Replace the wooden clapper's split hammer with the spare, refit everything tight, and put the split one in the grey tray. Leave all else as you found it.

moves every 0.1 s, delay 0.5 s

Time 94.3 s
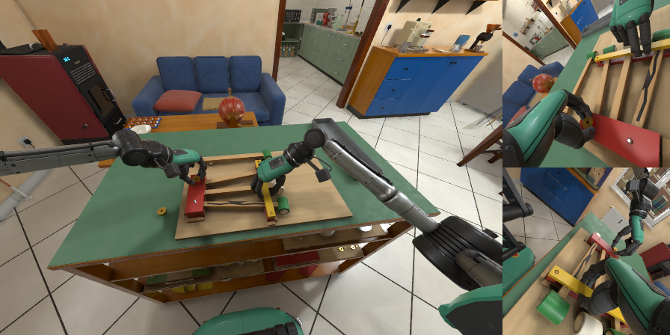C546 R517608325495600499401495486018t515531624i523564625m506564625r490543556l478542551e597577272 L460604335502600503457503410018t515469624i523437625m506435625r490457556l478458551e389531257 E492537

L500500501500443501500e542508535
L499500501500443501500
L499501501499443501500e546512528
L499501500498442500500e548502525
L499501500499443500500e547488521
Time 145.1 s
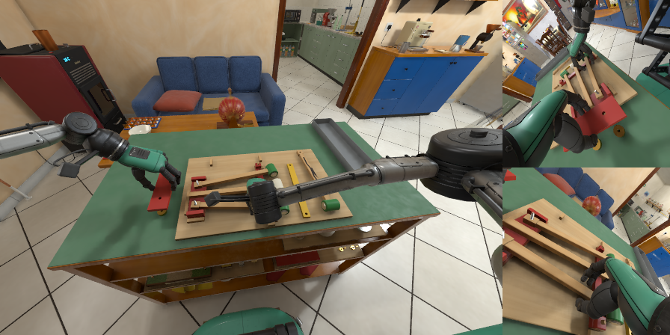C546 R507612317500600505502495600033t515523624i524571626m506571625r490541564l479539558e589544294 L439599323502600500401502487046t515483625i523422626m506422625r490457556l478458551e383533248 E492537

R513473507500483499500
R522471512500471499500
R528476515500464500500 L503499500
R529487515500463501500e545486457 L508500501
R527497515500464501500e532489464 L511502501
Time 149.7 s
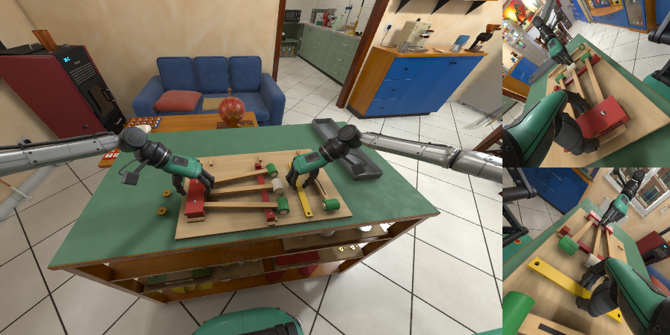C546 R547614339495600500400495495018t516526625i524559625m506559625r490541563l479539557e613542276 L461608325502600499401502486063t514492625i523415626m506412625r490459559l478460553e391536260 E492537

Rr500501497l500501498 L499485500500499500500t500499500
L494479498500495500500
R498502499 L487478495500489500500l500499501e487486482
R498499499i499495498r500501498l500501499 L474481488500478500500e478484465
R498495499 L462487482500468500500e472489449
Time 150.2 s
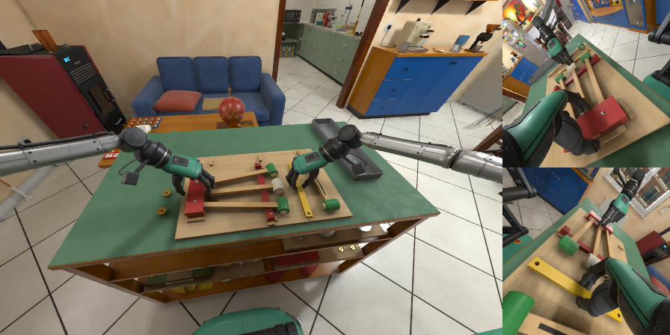C546 R547614339495600500400495495018t516526625i524559625m506559625r490541559l479540553e613542276 L461607325502600499401502486063t515493625i523414626m506414625r490460565l479462558e391535260 E492537

R498489499 L456499478500463499500e474496443
R499485499t501515496i499493498m499493497r499501499 L458513478500463499500
R500485500 L469525484501472499500
R501489500 L481533489501482499500
R501493501 L489530494501490500500
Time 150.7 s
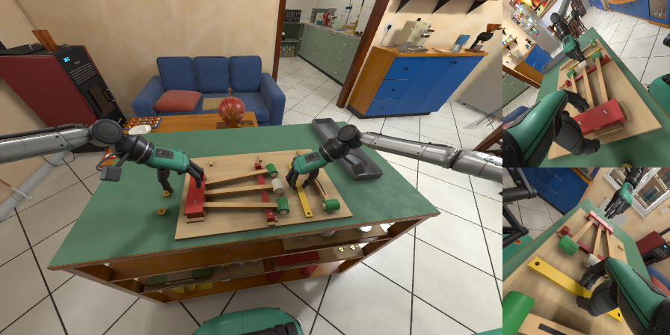C546 R546614338495600500400495494017t515528625i524560625m506561625r490542556l478541551e613542275 L451597321501600500410501457063t515492625i523414626m506414625r490460566l478461560e382529245 E492537

L493521497500494500500
L497510498500497500500
L499503499
hold
hold
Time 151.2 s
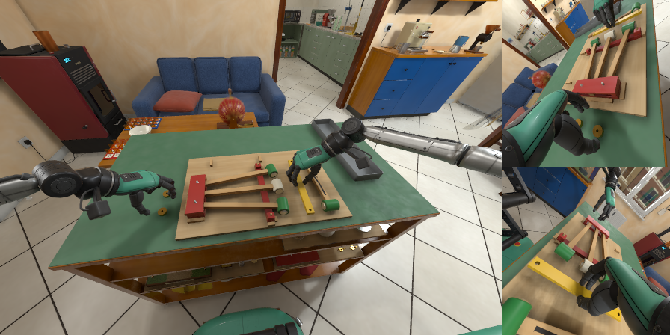C546 R547608338495600500400495494017t515528625i524560625m506561625r489543556l478541551e614540275 L436610313503600502438504422063t515492625i523415626m506414625r490460566l478461560e376533228 E492537

R495491500 Lt500499500i500502500m500503500
R489482499 Lt500493500i500507500m500508500
R477475497500498500500 Lt500490500i500511500m500512500
R465475494e491490512 Lt500490500i500510500m500506500
R455482493500497499500e486491516 Lt500497500m500505500
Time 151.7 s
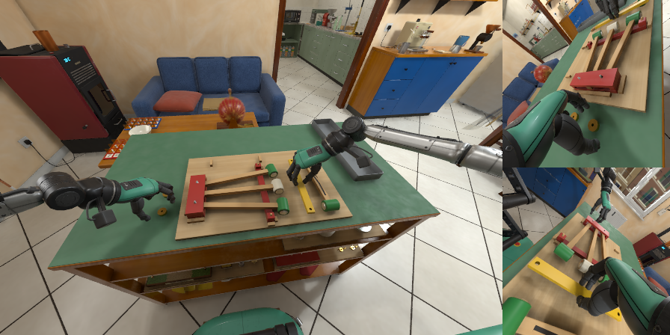C545 R546608339495600500400495494017t515528625i524560625m506561625r489543556l478541551e614540275 L435612313503600502440504420063t515492625i523415626m506414625r490460566l478461560e376534228 E492537

R452494493500497500500e482497519 Lt500497500
R455507493e480502519 Lt500498499i500502499
R464516494501498500500 Lt501493499i500504499m500504499r500500498l501500498
R475516496 L500499500t500499500i500501500m500501500r500500499l501500500
R486513498t502515496 Li500499500r500500501
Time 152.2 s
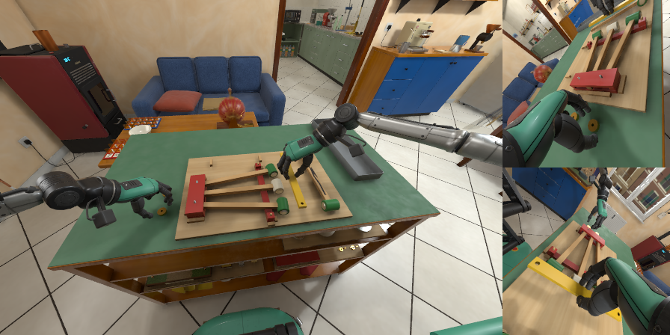C546 R532597337495600499400495492017t515528625i524560625m506561625r489543556l478541551e611536279 L435612313503600502440504420041t515482625i523427626m506425625r490460566l478461560e376534227 E492537

R494507499 Lt500502500r500500501l500500501
hold
hold
hold
R500503500 L500505500
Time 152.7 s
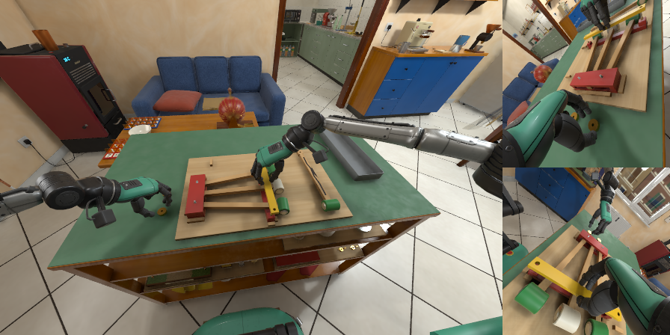C546 R516603334496600500401496489017t515528625i524560625m506561625r489543556l478541551e602538287 L435612313503600502440504420035t515479624i523429625m506428625r490460566l479461559e376534227 E492537

R500507500501499500500 L500511500
R500509500 L500513500
R500508500 L500511500
R500505500 L500507500
hold
hold
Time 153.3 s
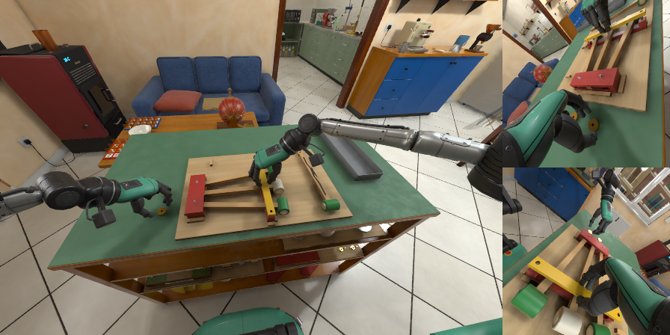C546 R515605334495600500401495488017t516528625i524560625m506560625r489543556l478541551e602540287 L435613313503600502440504420037t515479624i523428625m506428625r490460566l479461560e376534228 E492537

hold
Rt501508498i499496499m500497499
Rt499500500i500500501m500499500
Rt500499500i500501500m500501500
Rt500499500i500502500m500502500
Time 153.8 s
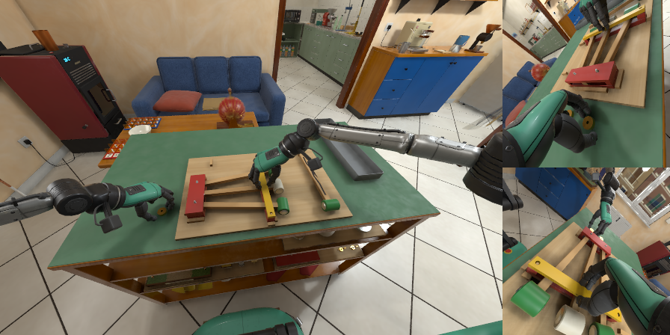C546 R515607335495600501401495488019t515526625i524561626m506561625r489543556l478541551e602540287 L435617313503600502440504420037t515479624i523428625m506428625r490460566l479461560e376535230 E492537

Rt500498500i500502499m500503500
Rt500497500i500503500m500503500
Rt500495500i500506500m500505500r500499504l500500502
Rl500499503
Rt500497500m500503500r500498507l501498506
hold
Rt500498500r500500503l500500503
Rr500500502l500500502
R501498500t500498500r500500502
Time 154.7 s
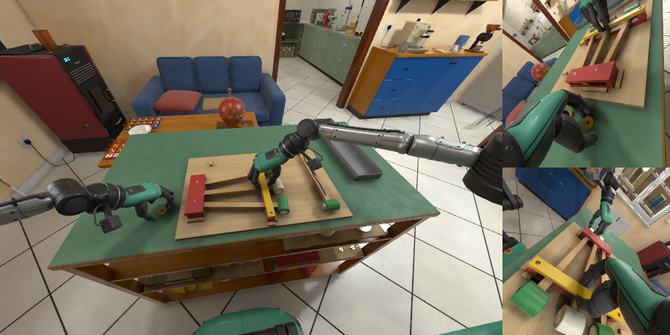C546 R515607335495600501401496488027t515524625i524566626m506566625r490542558l478541552e602540287 L435617313503600502440504420037t515479624i523428625m506428625r490460566l479461560e376535229 E492537

R502494500499499498500
R502491501500499497500t500501500r500500502l501500501
R501491501500499497500t500502500
R501493500500499497500t500503500
hold
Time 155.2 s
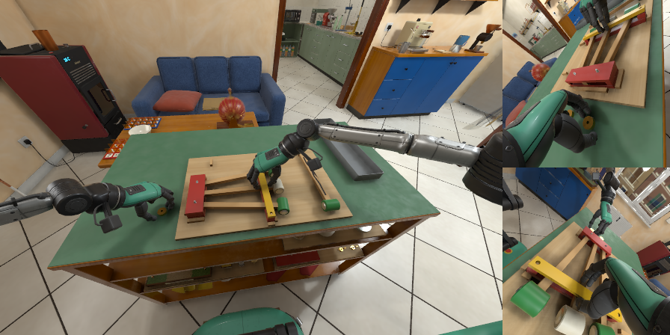C546 R515607334496600501401496488030t515523624i524568626m506568625r490541565l478539559e602540287 L435617313503600502440504420037t515479624i523428625m506428625r490460566l479461560e376535229 E492537

R500499500t500501500
hold
hold
Rt500505500i500494500m501495500
hold
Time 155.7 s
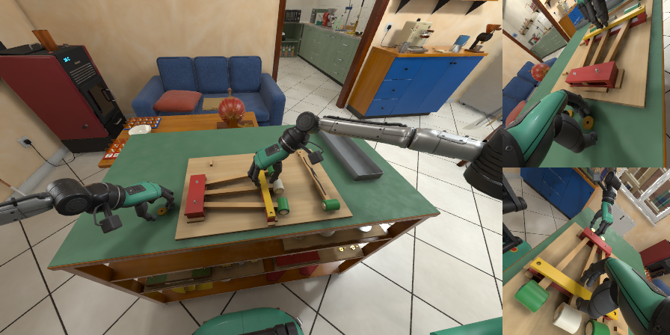C546 R516604335500600500401500486028t515525624i524568626m506568625r490541566l479539559e601538288 L435617313503600502440504420037t515479624i523428625m506428625r490460566l479461560e376535229 E492537

Ri500494500m500495500
Rt500504500i499494500m500495500
Rt500504500i500494500m500495500
Rt500504500i500494500m500495500
Rt500504500i500494500m500495500
Rt500504500i500494500m500495500
Rt500504500m500495500
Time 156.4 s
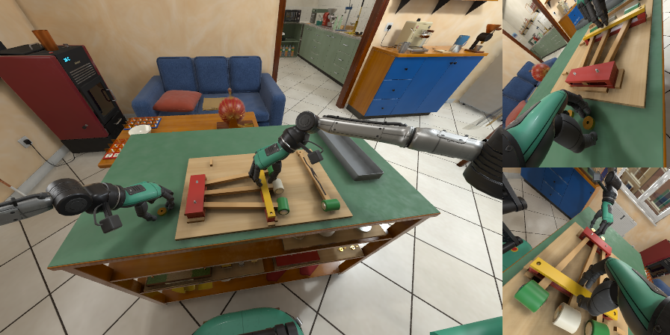C546 R516604335500600500401500486017t515530624i524562626m506563625r490541566l479539560e601538288 L435617313503600502440504420037t515479624i523428625m506428625r490460566l479461560e376535229 E492537

Rt499505500m500495500
Rt499505500
Rt500505500
Rt500503499i499498499m500498499r500500499
Rt501506497i499496498m499496498r500500498l500500499
